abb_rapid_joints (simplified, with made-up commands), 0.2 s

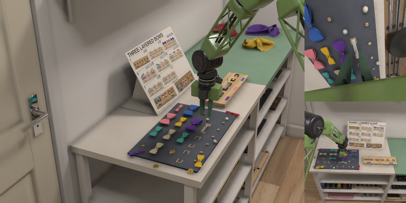R joints 1 34 110 0 35 64, 792 -14 66, 0 0 -100, -90 -43 0, 20. Torso joints 532. Base. Camera -325 1056 910, 72 -52 -45, -60 -80 -3
MoveAbsJ [1.0,34.4,110.2,-0.4,35.3,64.0], v10, fine, tool0;
g_MoveTo 19.9;
Set_torso [532.5];
Set_base [0.0,0.0,0.0];

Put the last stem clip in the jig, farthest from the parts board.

MoveAbsJ [0.7,34.5,110.8,0.2,34.8,64.2], v50, fine, tool0;
